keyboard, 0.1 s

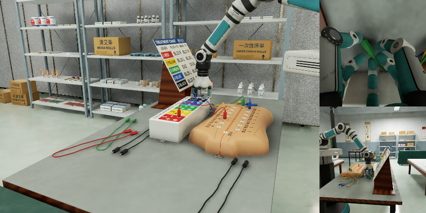R 222 364 1355, -1 100 2, 16 2 -99, 31, tips 0 -41 147, 20 -6 147, 8 11 146, -9 12 147, -20 -7 147. Base. Camera 395, 0 27 96, 100 1 0

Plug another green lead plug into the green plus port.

> r1 w1 x5 thumb 0 4 0 index -3 1 0 middle -2 -3 0 ring 3 -4 0 little 4 1 0
